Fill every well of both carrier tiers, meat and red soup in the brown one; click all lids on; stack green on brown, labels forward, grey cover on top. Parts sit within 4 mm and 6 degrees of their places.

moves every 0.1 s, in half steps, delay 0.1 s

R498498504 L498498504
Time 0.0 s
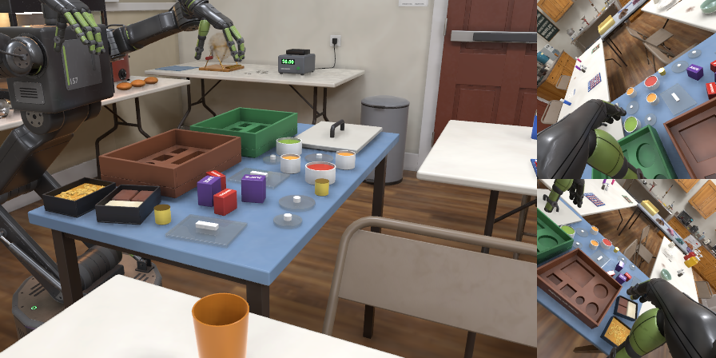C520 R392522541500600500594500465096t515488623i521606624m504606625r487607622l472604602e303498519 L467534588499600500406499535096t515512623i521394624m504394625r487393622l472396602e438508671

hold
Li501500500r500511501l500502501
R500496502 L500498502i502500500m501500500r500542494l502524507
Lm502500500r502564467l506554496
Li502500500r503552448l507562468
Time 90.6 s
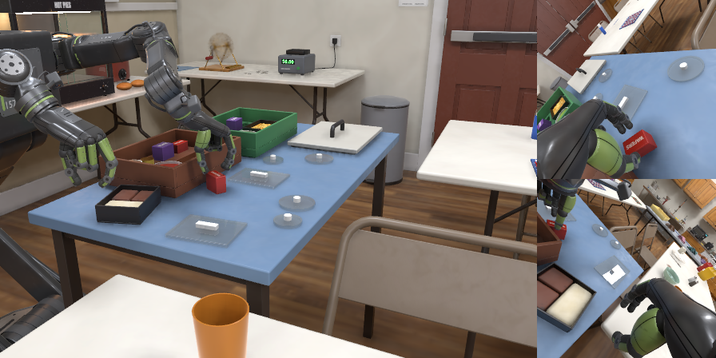C520 R419573461505600499599494484039t515520624i523574625m506574625r490540566l479539559e332533419 L470590520500600500417500444037t515479624i524427625m506427625r490460566l478461560e427522578

L498524502e503526494
L498512502
R498498502
hold
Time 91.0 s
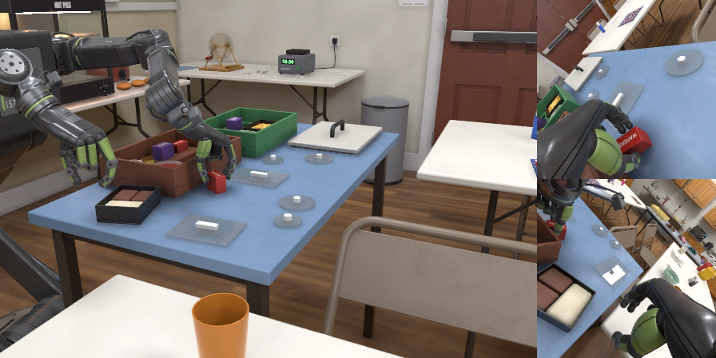C520 R419573461505600499599494484039t515520624i523574625m506574625r490540566l479539559e332532419 L470595520500600500417500444037t515479624i524427625m506427625r490460566l478461560e427527578

hold
Rt500493500i500506500m500506500 Lt500494500i500505500m500505500
Rt500482500i500518500m500518500
Rt500474501i500529500m500529501 Li500505500m500505500
Rt500477499m500526500 Lt500495500i500505500m500505500
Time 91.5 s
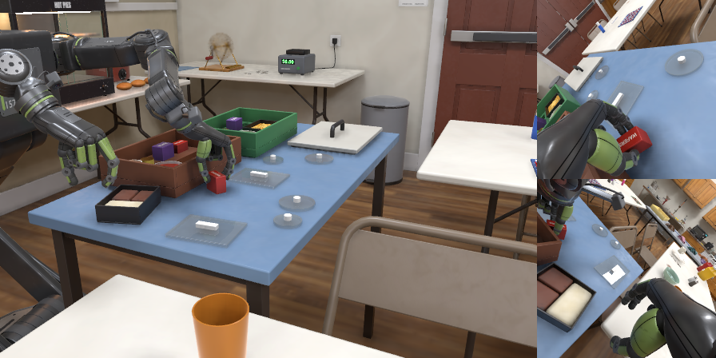C520 R419573461505600499599494484061t515509625i524585626m506585625r490540566l479539559e332533419 L470595520500600500417500444028t515474624i524431625m506431625r490460566l478461560e427527578

Rt500484499i500511499 Lt500496500i500505500m500505500
Ri500504498 Lt500501500i500505500m500505500
Ri500503499m500501500 Lt500496499i500502499m500502499r500500499
Lt501488497i499504499m500504498r500500497l501500498
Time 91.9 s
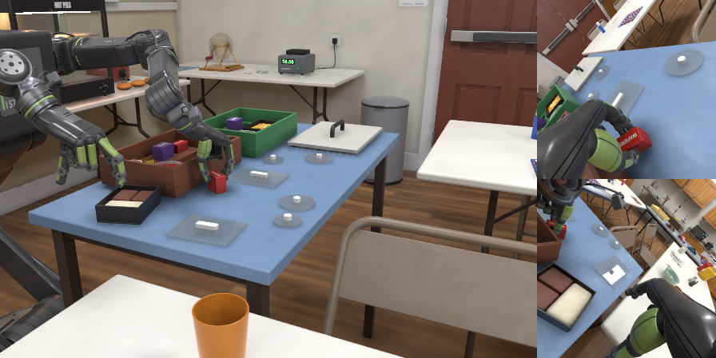C520 R419573461505600499599494484096t515488623i524602625m506606625r490540566l479539559e332533419 L470595520500600500417500444024t515475625i524435626m506435626r490460566l478461560e427527578

Lt502480494i499505498m499505497l501500497
Li499507498m499507497r500500497
Li499509498m499509497r500500497l501500497
Li499510497r500500497
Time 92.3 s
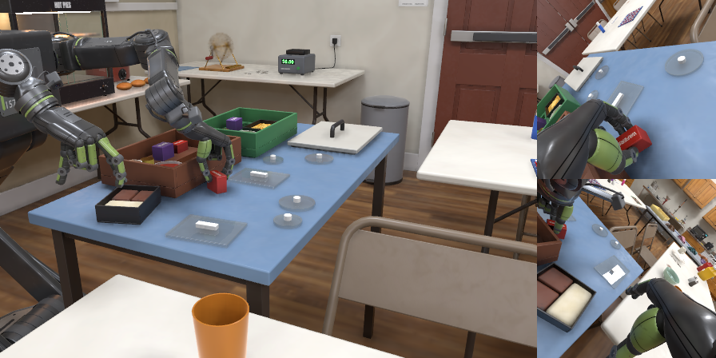C520 R419573461505600499599494484096t515488623i524605625m506606625r490540566l479539559e332533419 L470595520500600500417500444022t515471624i524434625m506434625r490460563l479461557e427527578

Lr500500497l501500498
Lr500500497l500500498
hold
Lt501483495m500508497r500499497l500500498
L500494502
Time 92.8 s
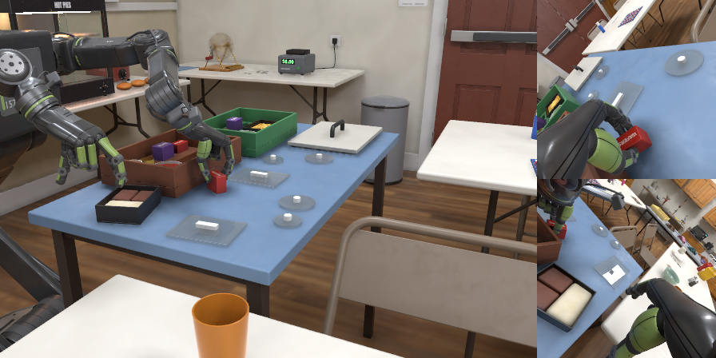C520 R419573461505600499599494484096t515488623i524605625m506606625r490540566l479539559e332533419 L470595520500600500417500444021t515472624i524435625m506435625r490460559l479461554e427527578

L498476502
R500496504 L498452504i499508498r500499499l500499499
R501490512 L499426506
R503486526 L499410514500502500500
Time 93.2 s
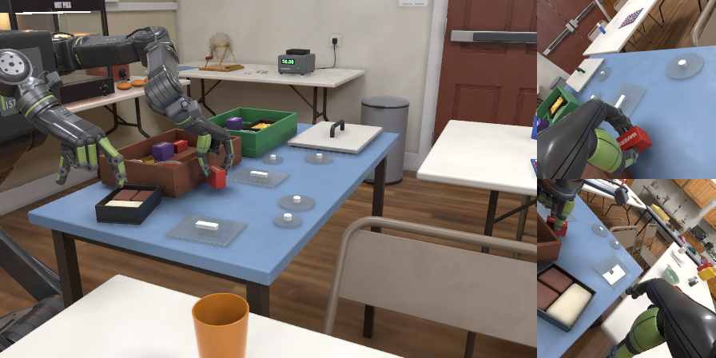C520 R419573461505600499599495484096t515488623i524605625m506606625r490540566l479539559e332532419 L470590520500600500417500444021t515472624i524435625m506435625r490459557l479461552e427524578

R509488545 L498410540500514500500r499499499l500499499
R514494560 L501422570500526500500
R518504574 L504440597500534500500
R520514580 L503458611500540502500
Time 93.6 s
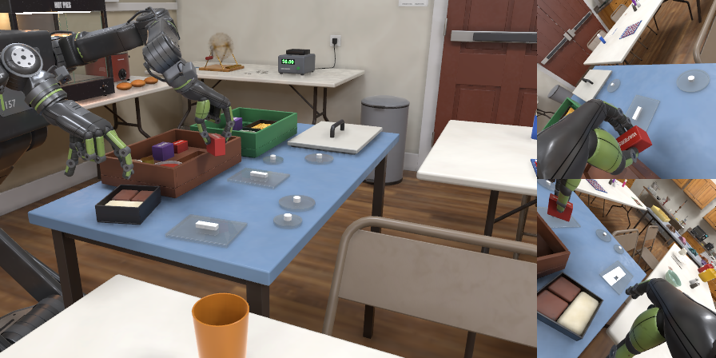C520 R421571469505600499599494484096t515488623i524605625m506606625r490540566l479539559e340532420 L470572528501600500412500452022t515472624i524435625m506435625r490458556l478459551e428513591

R518528576 L502476617500544502500
R515538568 L502488617500544500500
R509546551500498500500 L500500613502542500500
R505546533e531518515 L500510600502536500500
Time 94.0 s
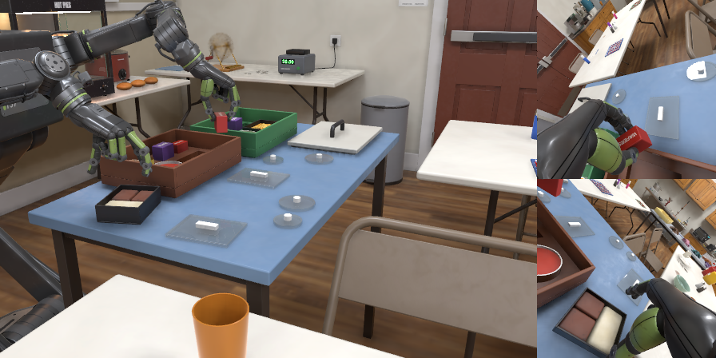C520 R426577486505600499599495484096t515488623i524605625m506606625r490540566l479539559e357534425 L471566552500600500402500482022t515471624i524435625m506435625r490458556l478459551e426510623

R502538516e517514510 L499518572500526502500
R499526506e508508505 L500520542500516502500
R498514500500500500500e504508504 L500514516
Re502500502 L500504504
